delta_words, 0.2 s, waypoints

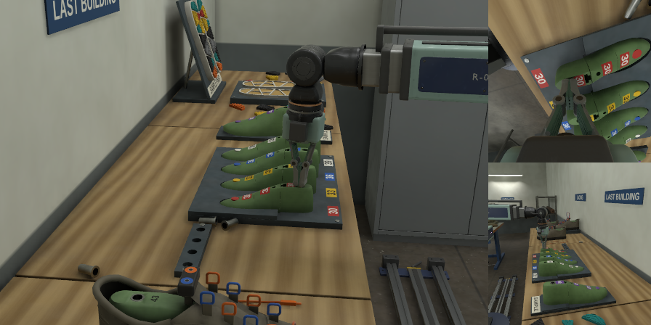R 119 436 1135, -1 100 1, -94 -1 34, 0. Camera 517, 1 34 94, 100 -2 0

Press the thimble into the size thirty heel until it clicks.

R down 14 tipaway 0 open 1
